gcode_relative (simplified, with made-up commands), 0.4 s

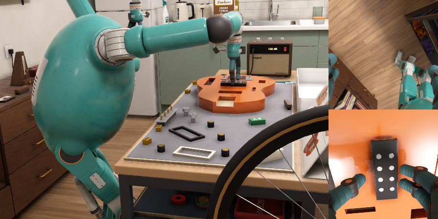R 543 -125 941, 3 4 -100, 55 83 5, 49, tips 0 -34 145, 12 32 147, -12 31 147. L 289 452 1055, 0 0 -100, 34 -94 0, 126, tips 0 75 145, 12 -74 147, -12 -74 147. Base. Camera -200 -1630 1324, 27 92 -29, 95 -30 -4

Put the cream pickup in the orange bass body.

T1 G91 G1 X-32.1 Y-91.9 Z21.4 A-0.4 B0.0 C3.7 S49.6
T1 M100 (middle) 0.0 1.4 0.0
